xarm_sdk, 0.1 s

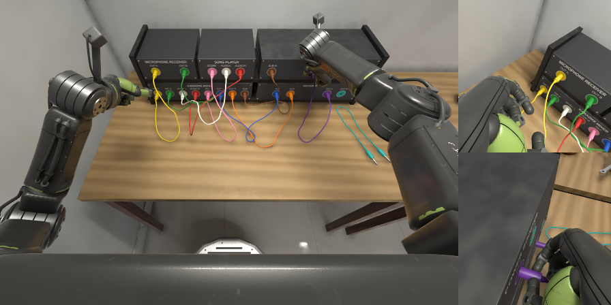R 720 -310 163, 49 14 -86, -2 -99 -17, 1, tips 18 35 106, 18 57 108, 6 44 65, -10 41 59, -21 40 54. L 526 238 268, 54 -52 -66, -56 -81 18, 15, tips 17 -26 107, 17 -68 108, 6 -44 74, -10 -40 66, -21 -39 59. Base. Head 0 58. Camera 93 0 639, 52 0 -85, 0 -100 0
right.set_servo_cartesian([720.4, -309.5, 163.4, -169.1, -28.5, -6.2])
right.set_gripper_position(9)
right.move_thumb(17.6, 34.7, 106.0)
right.move_index(18.5, 57.4, 108.4)
right.move_middle(6.4, 44.1, 65.3)
right.move_ring(-10.2, 41.0, 58.9)
right.move_little(-21.2, 40.0, 53.6)
left.set_servo_cartesian([526.0, 238.4, 267.7, 165.0, -47.0, -23.9])
left.set_gripper_position(132)
left.move_thumb(17.3, -26.0, 106.7)
left.move_index(17.2, -67.8, 108.0)
left.move_middle(6.0, -43.9, 73.9)
left.move_ring(-10.0, -40.1, 65.8)
left.move_little(-21.1, -39.4, 59.2)
base.move(0.0, 0.0, 0.0)
head.move(0.1, 58.3)

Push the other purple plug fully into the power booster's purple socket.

right.set_servo_cartesian([724.4, -308.2, 163.6, -169.1, -28.9, -6.2])
right.set_gripper_position(5)
right.move_thumb(22.7, 65.4, 82.1)
right.move_index(26.1, 28.4, 82.7)
right.move_middle(6.3, 45.1, 63.3)
right.move_ring(-10.2, 42.0, 57.0)
right.move_little(-20.9, 40.4, 52.4)
left.set_servo_cartesian([525.4, 238.6, 267.9, 165.1, -47.0, -23.9])
left.move_thumb(16.8, -25.5, 106.7)
left.move_index(17.4, -68.2, 108.1)
left.move_middle(6.0, -44.0, 74.1)
left.move_ring(-10.0, -40.4, 65.8)
left.move_little(-21.5, -39.3, 59.0)
base.move(0.1, 0.0, 0.0)
